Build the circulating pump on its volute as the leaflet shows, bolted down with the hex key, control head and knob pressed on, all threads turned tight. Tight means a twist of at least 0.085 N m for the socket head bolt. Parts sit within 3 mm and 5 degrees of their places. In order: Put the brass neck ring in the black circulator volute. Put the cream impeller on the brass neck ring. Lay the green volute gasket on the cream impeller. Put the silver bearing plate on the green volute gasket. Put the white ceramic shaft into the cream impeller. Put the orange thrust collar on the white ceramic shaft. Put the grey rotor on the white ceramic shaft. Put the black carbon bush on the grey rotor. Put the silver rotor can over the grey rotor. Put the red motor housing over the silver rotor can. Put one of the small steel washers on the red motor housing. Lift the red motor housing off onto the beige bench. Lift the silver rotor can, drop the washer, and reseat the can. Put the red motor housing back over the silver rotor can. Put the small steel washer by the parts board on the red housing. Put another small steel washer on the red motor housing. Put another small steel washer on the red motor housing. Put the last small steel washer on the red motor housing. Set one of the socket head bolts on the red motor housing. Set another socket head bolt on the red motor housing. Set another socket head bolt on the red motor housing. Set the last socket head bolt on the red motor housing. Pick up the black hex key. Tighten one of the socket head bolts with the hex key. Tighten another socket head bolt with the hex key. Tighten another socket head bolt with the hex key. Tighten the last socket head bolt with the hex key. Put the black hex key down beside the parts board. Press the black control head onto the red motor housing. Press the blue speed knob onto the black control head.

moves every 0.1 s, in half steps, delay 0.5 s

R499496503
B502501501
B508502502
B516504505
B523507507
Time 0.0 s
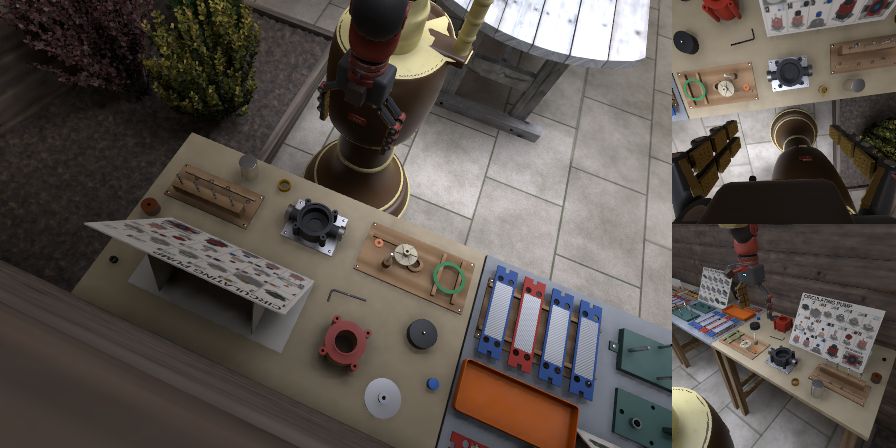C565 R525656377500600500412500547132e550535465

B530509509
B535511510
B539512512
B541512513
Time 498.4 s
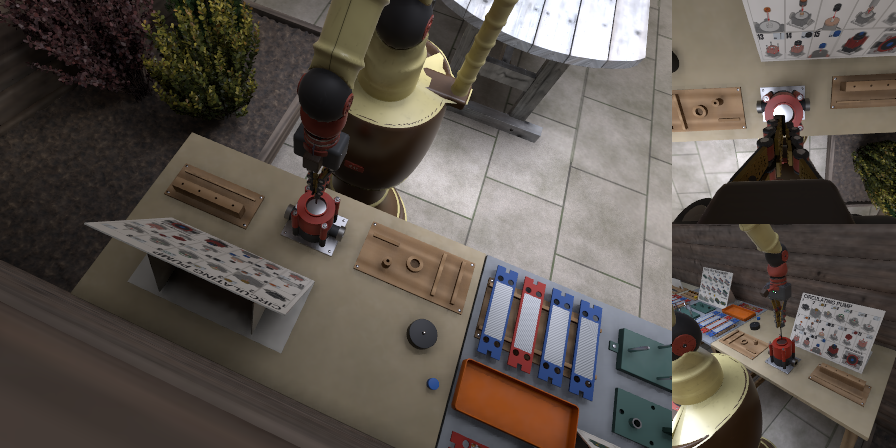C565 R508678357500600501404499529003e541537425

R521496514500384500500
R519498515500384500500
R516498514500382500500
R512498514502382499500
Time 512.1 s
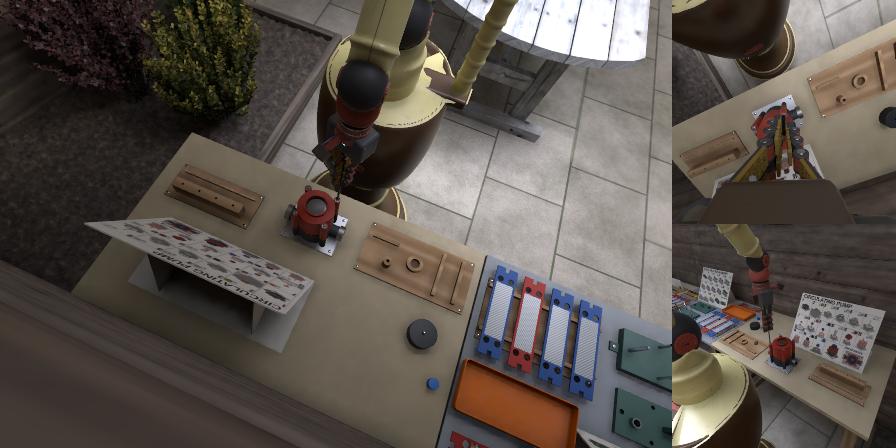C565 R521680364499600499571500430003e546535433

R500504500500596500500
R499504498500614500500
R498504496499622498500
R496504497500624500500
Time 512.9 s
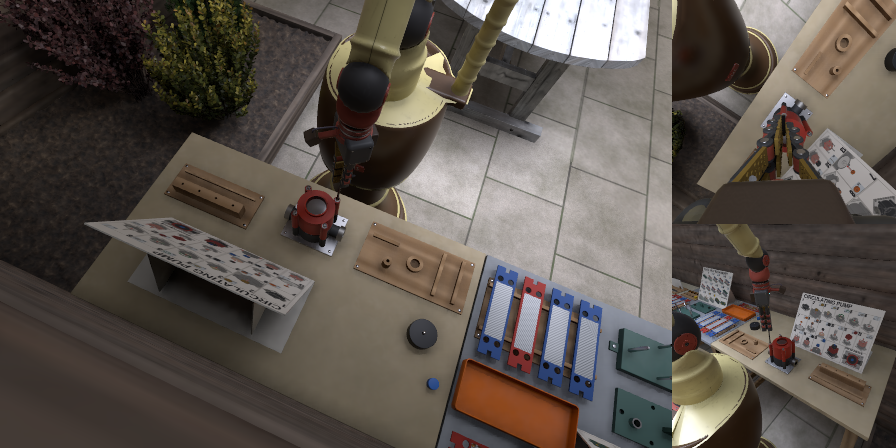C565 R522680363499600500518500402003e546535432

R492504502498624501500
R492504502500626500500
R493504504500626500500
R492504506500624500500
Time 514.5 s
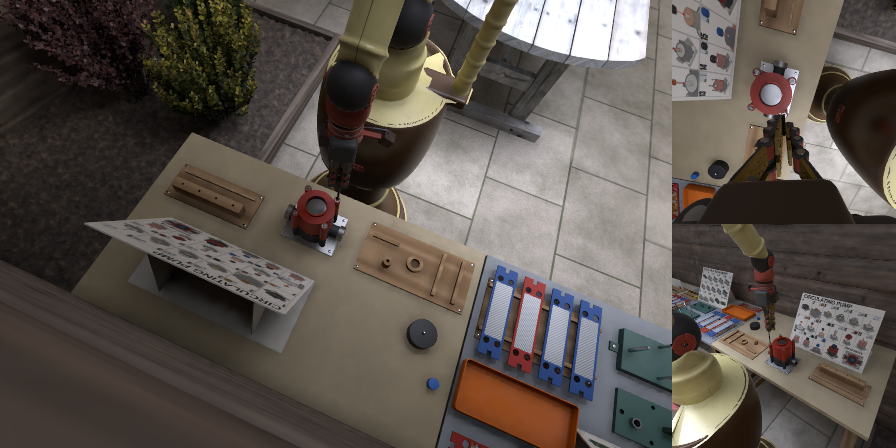C565 R519680363502600499523501597003e545536431

R502504504500550500500
hold
hold
R500504504500502500500
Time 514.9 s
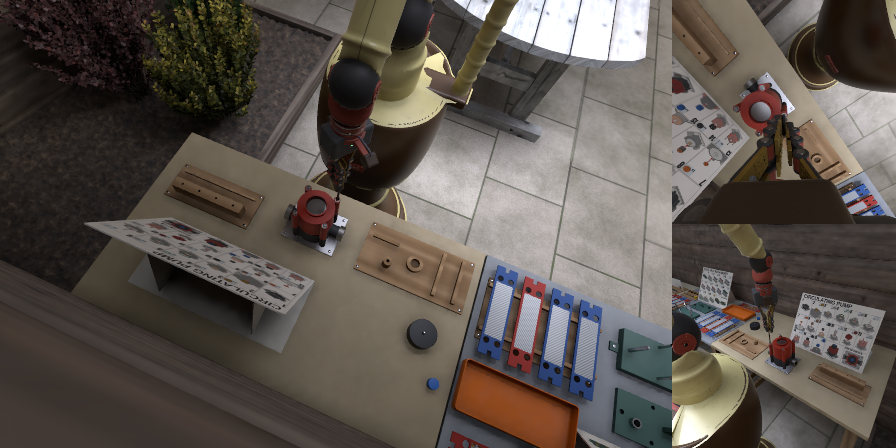C565 R520680364501600498589500545003e545535432

hold
hold
R497494504500492500500
R497486504502480499500
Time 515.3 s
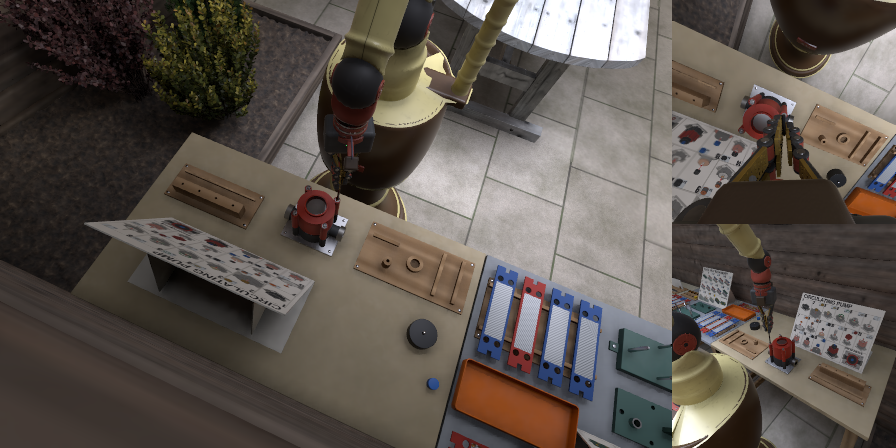C565 R520681364500600498600500507003e546535433

R496486502501458502500
R496492502501434502500
R496498502500408500500
R494498501500390500500
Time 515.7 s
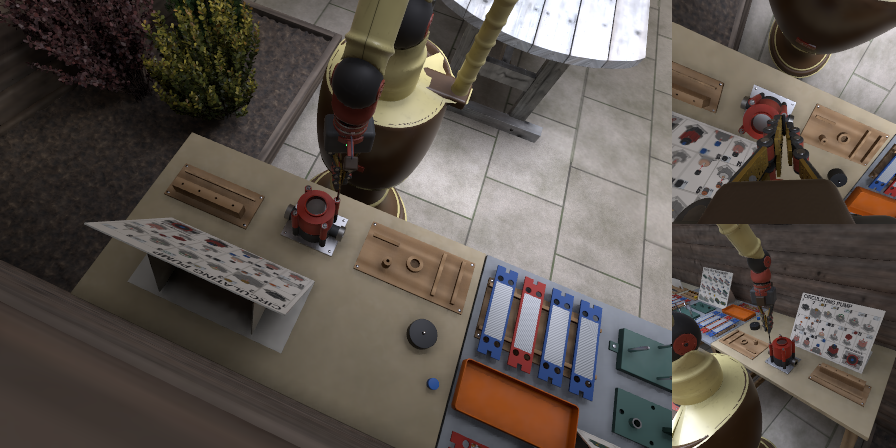C565 R520681364500600498600500506003e546535433

R493498499500380500500
R495498498500378500500
R496498497500378500500
R498498496500378500500
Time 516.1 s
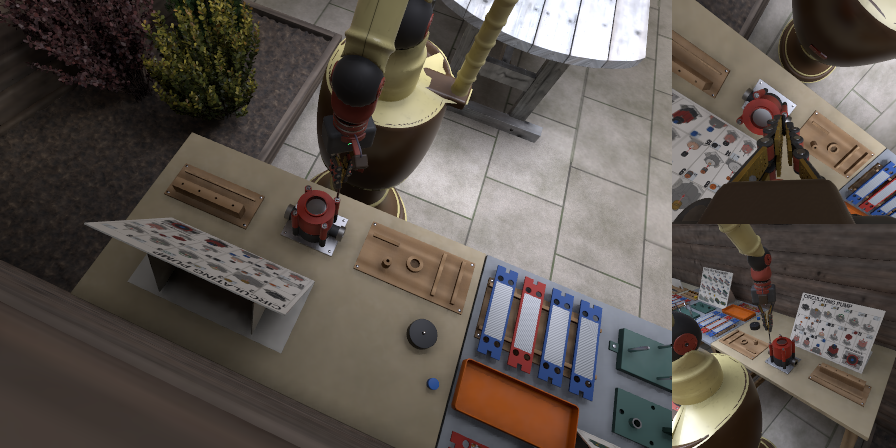C565 R520679364500600499594501534003e546535434

R501498497499380503500
R501498497499380503500
R502498499500378500500
R502498499500378500500
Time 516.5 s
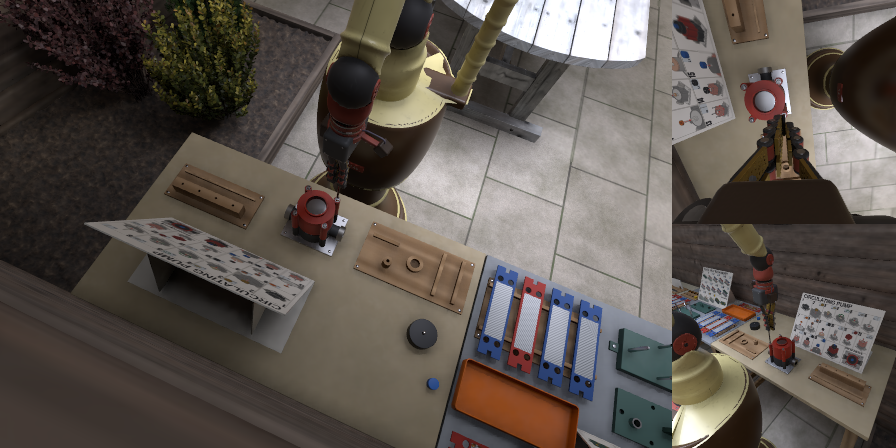C565 R519679364501600499538500592003e545535432

R502498499500378500500
R504498500500378500500
R505498502501378502500
R506498503499380503500
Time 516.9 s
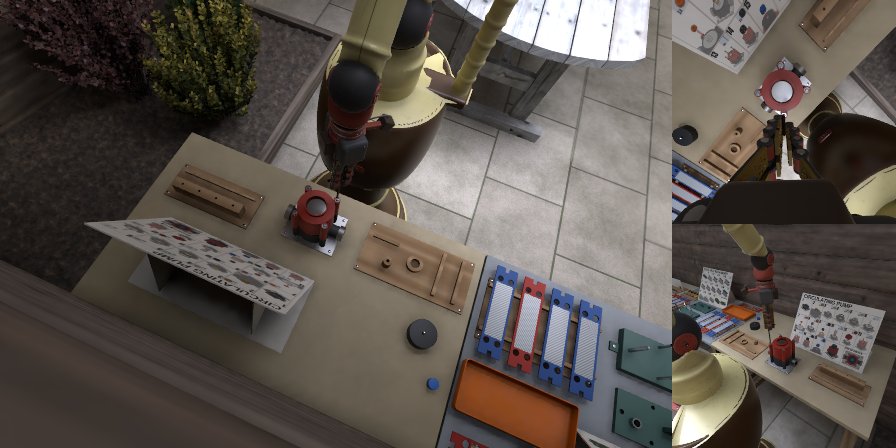C565 R519679363501600500454500589003e545535431

R505496504500380500500
R503496505500378500500
R503498505500378500500
R504500507500378500500
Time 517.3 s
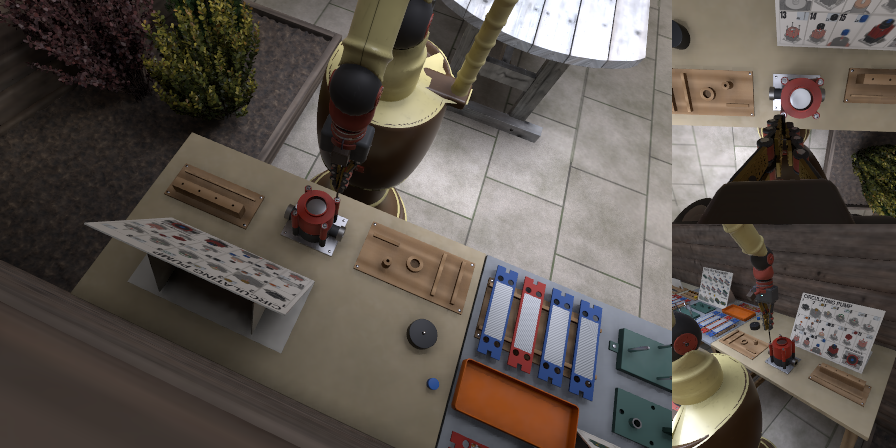C565 R520679362501600501402500521003e545536430

R502498508500378500500
R499498507498378501500
R499498507498380501500
R497498508501382502500
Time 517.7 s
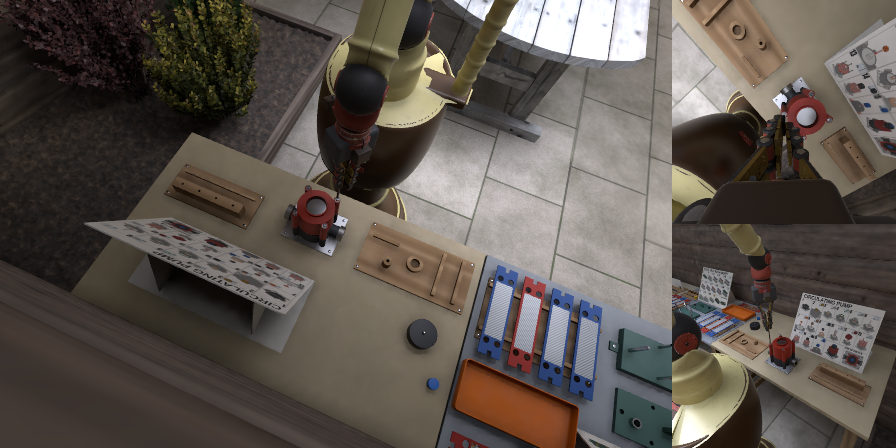C565 R521679362499600501421500438003e546535431

R497496508501396502500
R498498505500418500500
R498502505500452500500
R497508504
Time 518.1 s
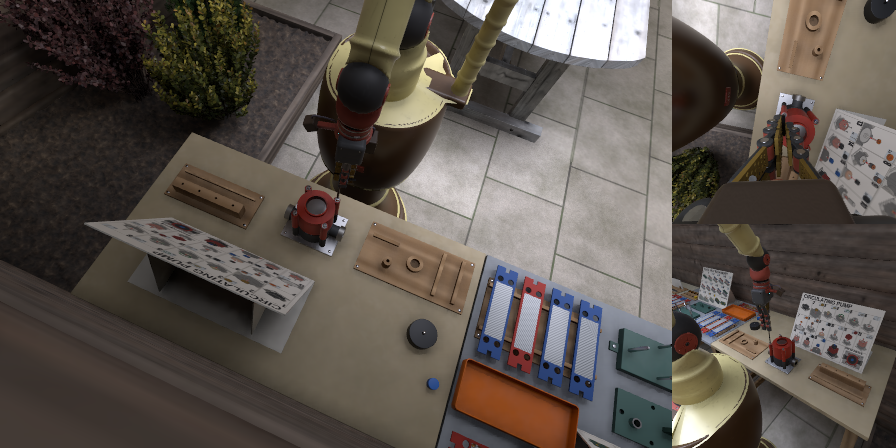C565 R521680363499600500497500400003e546535432

hold
hold
R499502503500532500500
R501502502500566500500
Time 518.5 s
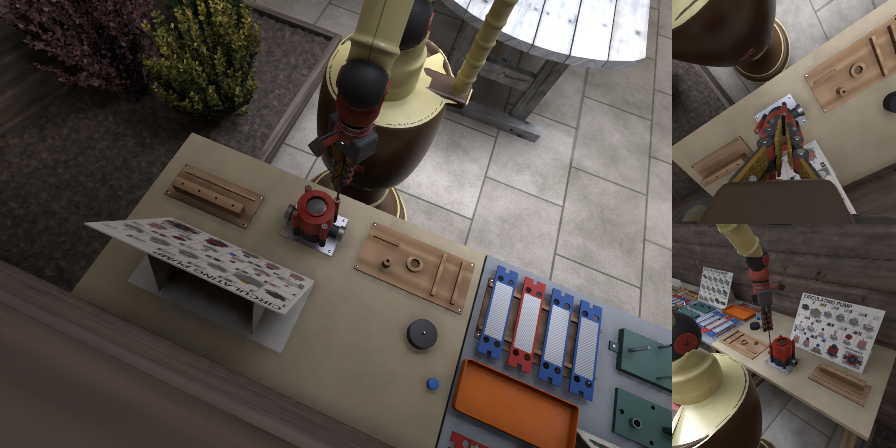C565 R521680364499600499565500424003e546535433

R502502499500596500500
R501502497500614500500
R498502496499622498500
R496502497499624498500
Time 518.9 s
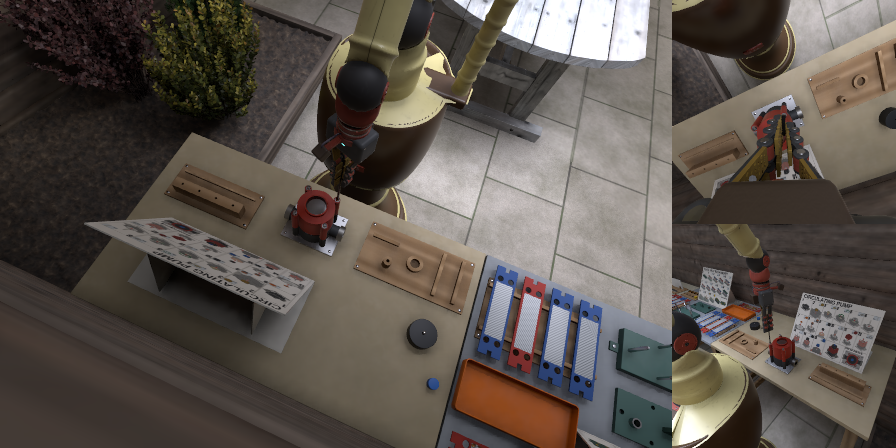C565 R521681364499600499571500430003e546535432

R496502497499626498500
R495502498500626500500
R495502498500626500500
R494502501500626500500
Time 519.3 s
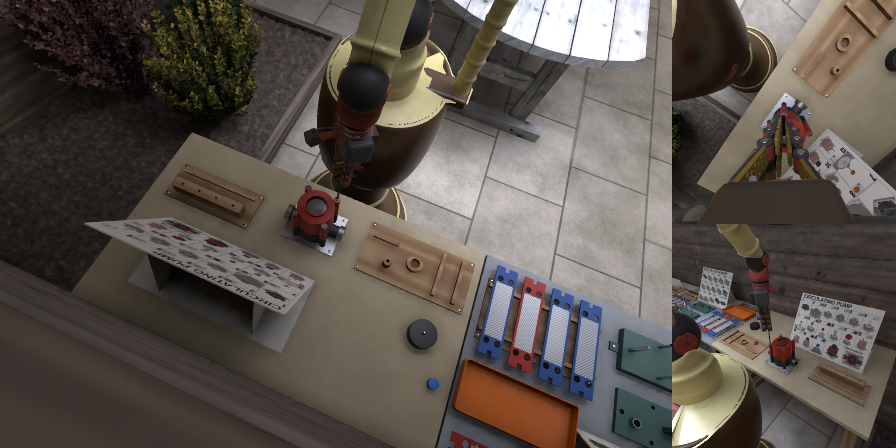C565 R522681363499600500518500402003e546535432

R492502502498626501500
R493502504498624501500
R491502505500624500500
R491502505500626500500
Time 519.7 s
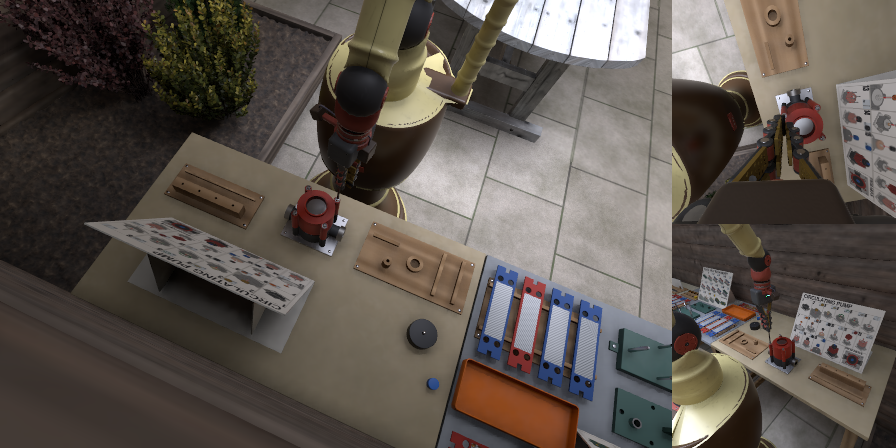C565 R521681362500600501435500424003e545536430

R492502506500626500500
R495502507501626502500
R496502509500626500500
R496502509500626500500
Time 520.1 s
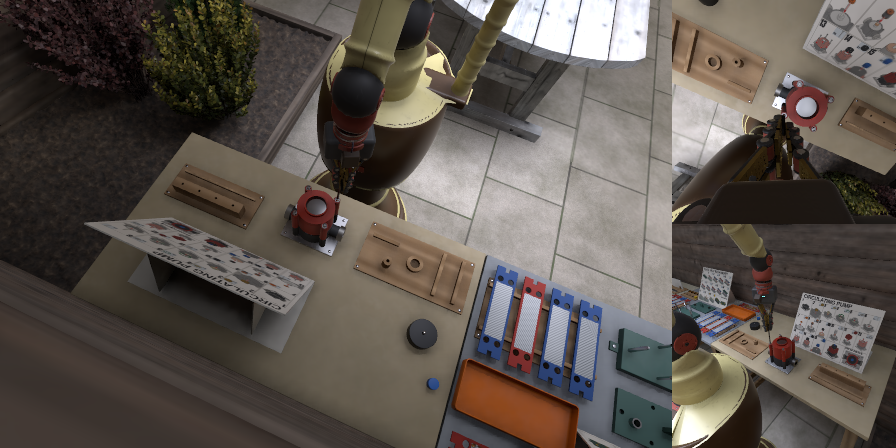C565 R520681362500600501400500502003e545536430

R498502510500626500500
R498502510501624502500
R500502509501624502500
R500502509502626499500
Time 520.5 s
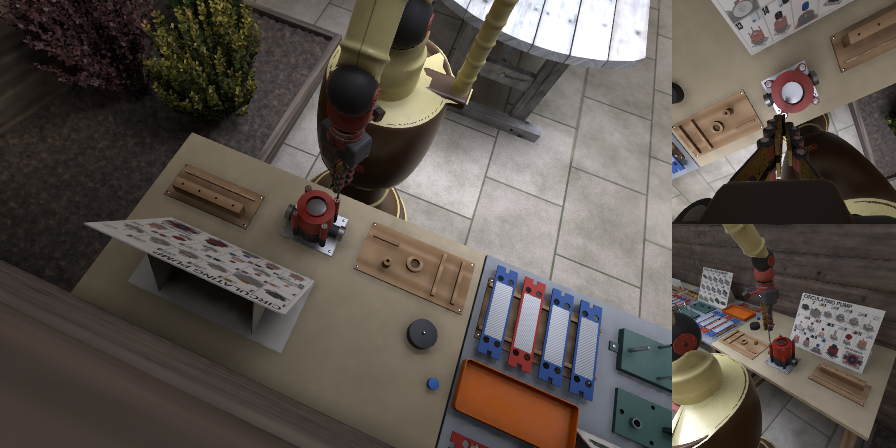C565 R519681362502600500439501579003e544536430

R502502508502626499500
R504502507500622500500
R504502507501608502500
R503502505500586500500
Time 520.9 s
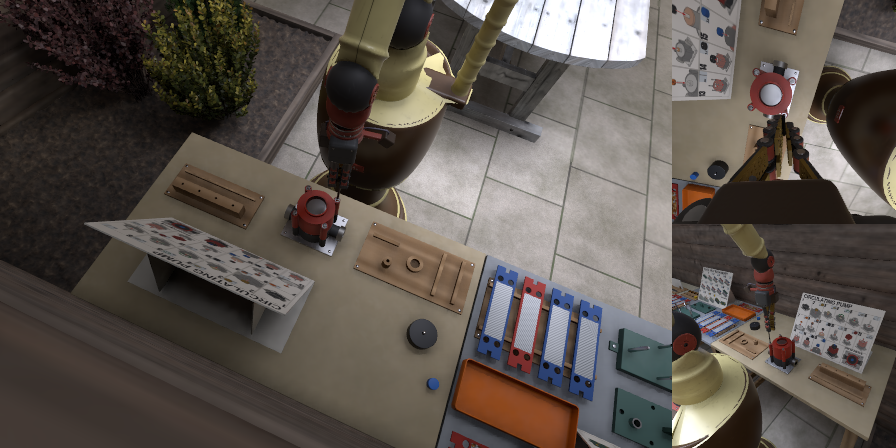C565 R519681363502600499522501597003e545536431

R502502504502550499500
R499502503502520499500
hold
hold
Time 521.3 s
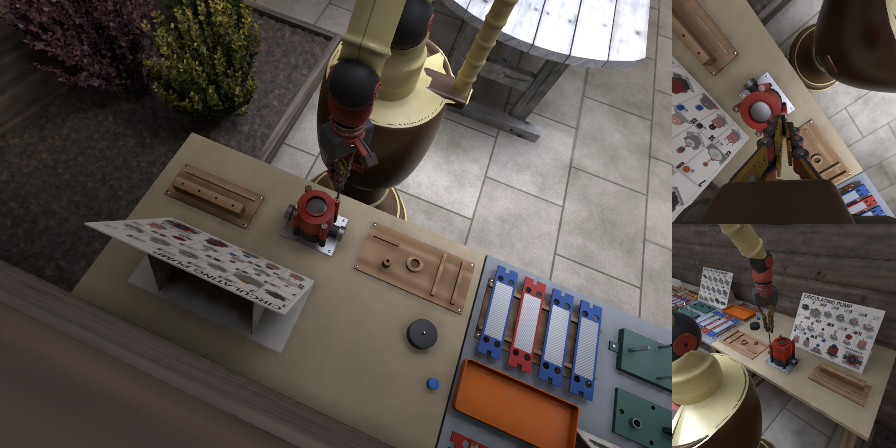C565 R520681364501600498589500545003e546535432

R500494504500494500500
R498488505500482500500
R497488504500458500500
R496492502500434500500
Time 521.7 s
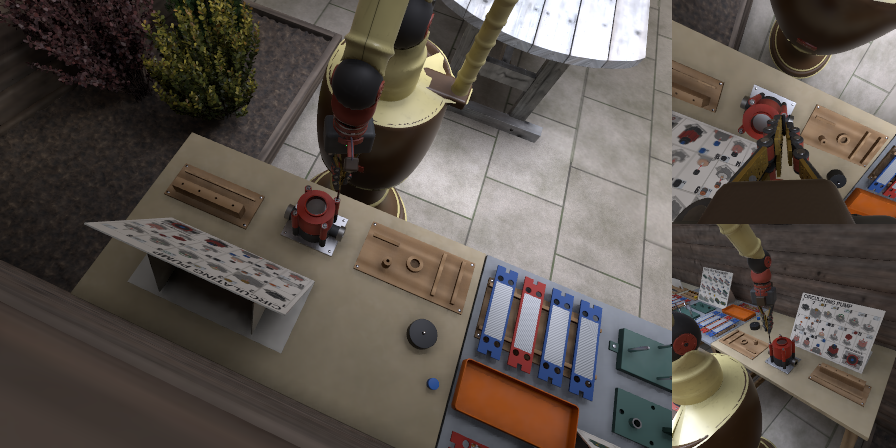C565 R520681364500600498600500507003e546535432

R496496500501408502500
R493498499499390503500
R495498498498380501500
R496498500500378500500
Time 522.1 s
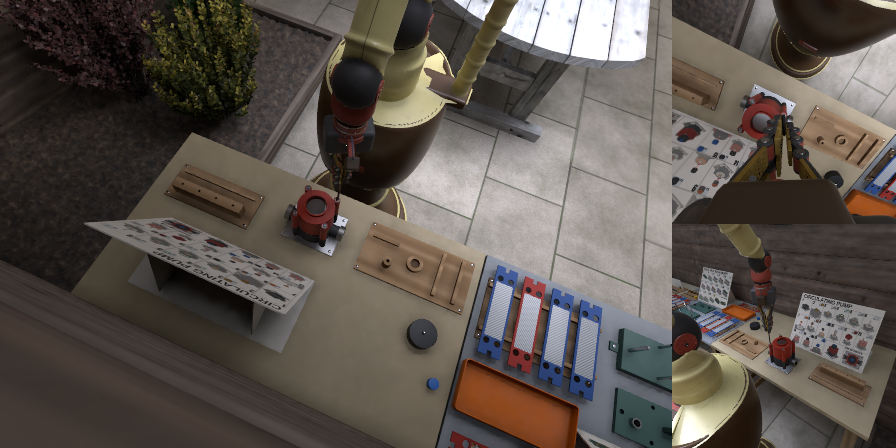C565 R520680365501600499599500512003e546535433

R497498499500380500500
R498498496500380500500
R498498496500378500500
R499498498501378502500
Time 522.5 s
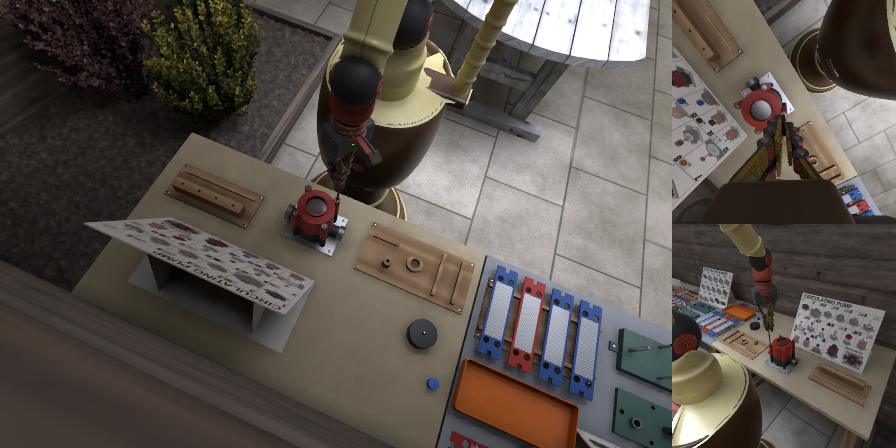C565 R519679364500600499574500568003e546535433

R502498499501378502500
R504496498500378500500
R504496498500378500500
R504498500498380501500
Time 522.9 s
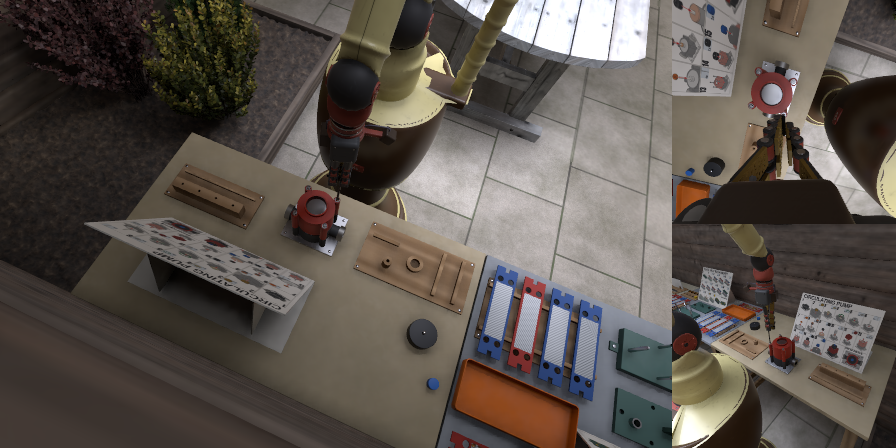C565 R519680363501600500496500600003e545535432

R505498502498380501500
R505498504500378500500
R504498503500378500500
R505498504500378500500
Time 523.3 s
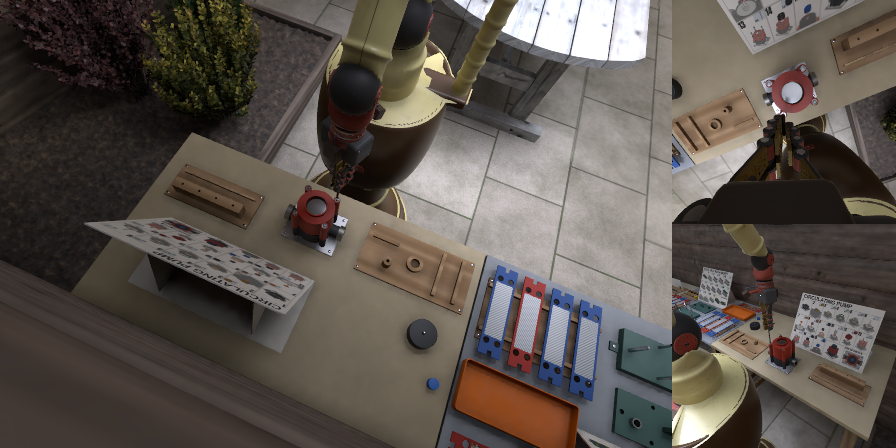C565 R519680362501600501420500560003e545535430

R503498505501378502500
R502498508499378503500
R502498508498380501500
R502498508500380500500
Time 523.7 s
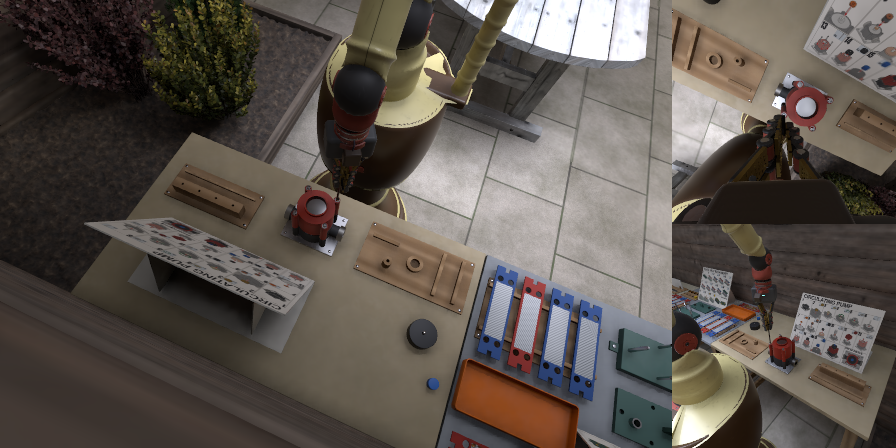C565 R520680362500600501403500477003e545535431

R499498507500378500500
R497498508500380500500
R497496508500396500500
R497498506501418502500
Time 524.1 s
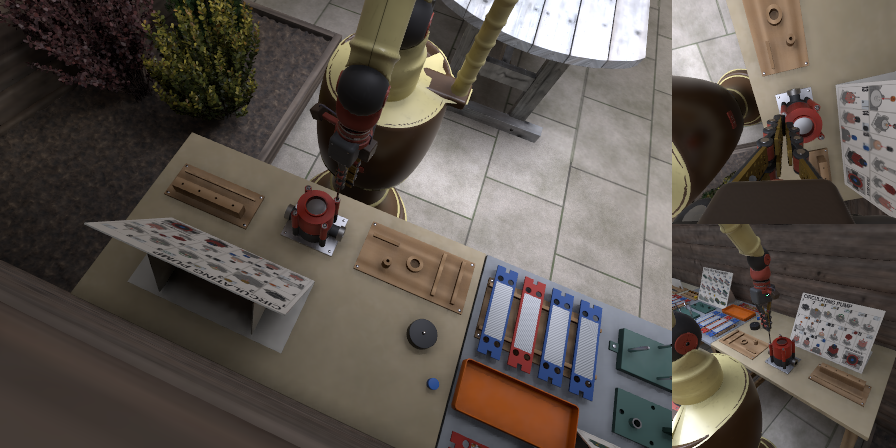C565 R521680362499600500455500411003e546535431

R497502504500454500500
R499508503500482500500
hold
hold
